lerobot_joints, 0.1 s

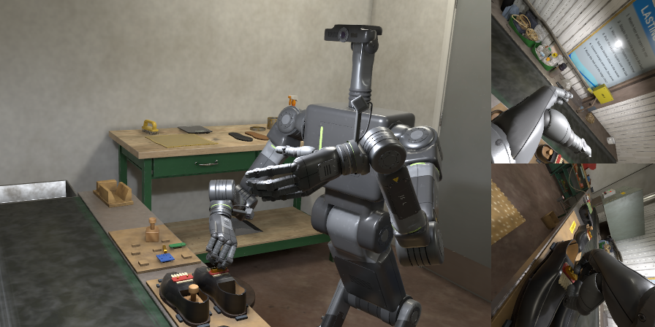R joints 20 24 -28 113 40 -67 -44, 461 -82 81, 47 -3 -88, 26 96 11, 12, tips 17 27 106, 18 66 106, 6 43 74, -10 40 66, -21 39 59. L joints 52 28 -1 94 66 -77 80, 588 212 445, 24 -96 -12, -92 -26 29, 96, tips 15 12 123, 21 -106 124, 4 -106 125, -13 -107 122, -28 -104 102. Torso joints 378. Base. Camera 1312 908 688, -67 -70 -24, -73 68 4
{"right_j1.pos": 19.9, "right_j2.pos": 23.5, "right_j3.pos": -28.4, "right_j4.pos": 112.9, "right_j5.pos": 39.7, "right_j6.pos": -66.5, "right_j7.pos": -44.5, "right_grip.pos": 13, "right_thumb_x.pos": 17.1, "right_thumb_y.pos": 27.3, "right_thumb_z.pos": 105.8, "right_index_x.pos": 17.5, "right_index_y.pos": 66.1, "right_index_z.pos": 106.2, "right_middle_x.pos": 5.8, "right_middle_y.pos": 43.4, "right_middle_z.pos": 74.3, "right_ring_x.pos": -9.8, "right_ring_y.pos": 40.0, "right_ring_z.pos": 66.0, "right_little_x.pos": -21.0, "right_little_y.pos": 39.0, "right_little_z.pos": 59.3, "left_j1.pos": 52.3, "left_j2.pos": 27.6, "left_j3.pos": -0.7, "left_j4.pos": 93.6, "left_j5.pos": 65.8, "left_j6.pos": -76.6, "left_j7.pos": 79.7, "left_grip.pos": 100, "left_thumb_x.pos": 15.0, "left_thumb_y.pos": 12.0, "left_thumb_z.pos": 123.1, "left_index_x.pos": 21.1, "left_index_y.pos": -105.6, "left_index_z.pos": 124.2, "left_middle_x.pos": 4.0, "left_middle_y.pos": -106.2, "left_middle_z.pos": 125.3, "left_ring_x.pos": -12.6, "left_ring_y.pos": -106.9, "left_ring_z.pos": 121.5, "left_little_x.pos": -28.1, "left_little_y.pos": -104.4, "left_little_z.pos": 102.2, "t1.pos": 378.5, "forward.pos": 0.0, "left.pos": 0.0, "turn_left.pos": 0.0}

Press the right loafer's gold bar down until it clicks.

{"right_j1.pos": 20.3, "right_j2.pos": 23.7, "right_j3.pos": -28.7, "right_j4.pos": 113.3, "right_j5.pos": 39.4, "right_j6.pos": -68.0, "right_j7.pos": -43.9, "right_grip.pos": 14, "right_thumb_x.pos": 17.1, "right_thumb_y.pos": 27.5, "right_thumb_z.pos": 106.6, "right_index_x.pos": 16.5, "right_index_y.pos": 69.1, "right_index_z.pos": 111.2, "right_middle_x.pos": 5.7, "right_middle_y.pos": 43.5, "right_middle_z.pos": 74.5, "right_ring_x.pos": -10.0, "right_ring_y.pos": 40.6, "right_ring_z.pos": 65.6, "right_little_x.pos": -21.4, "right_little_y.pos": 39.0, "right_little_z.pos": 58.6, "left_j1.pos": 52.4, "left_j2.pos": 27.6, "left_j3.pos": -0.7, "left_j4.pos": 93.5, "left_j5.pos": 65.7, "left_j6.pos": -76.6, "left_j7.pos": 79.7, "left_grip.pos": 100, "left_thumb_x.pos": 15.0, "left_thumb_y.pos": 11.9, "left_thumb_z.pos": 123.1, "left_index_x.pos": 21.1, "left_index_y.pos": -105.6, "left_index_z.pos": 124.2, "left_middle_x.pos": 4.0, "left_middle_y.pos": -106.2, "left_middle_z.pos": 125.3, "left_ring_x.pos": -12.6, "left_ring_y.pos": -106.9, "left_ring_z.pos": 121.5, "left_little_x.pos": -28.1, "left_little_y.pos": -104.4, "left_little_z.pos": 102.2, "t1.pos": 378.2, "forward.pos": -0.3, "left.pos": -0.1, "turn_left.pos": 0.0}
